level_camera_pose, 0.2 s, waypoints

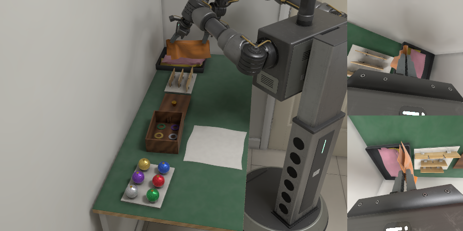R 138 904 1852, -28 93 23, -11 20 -97, 8. L -38 906 1872, -54 81 22, 10 -20 97, 3. Base. Camera 1120, -2 61 79, 100 4 0
R535726713472593523489520403008 L491726718446581522510480597003 B500500500

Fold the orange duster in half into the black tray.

R535726713472593523489520403005 L491726718446581523510480597004 B551499481
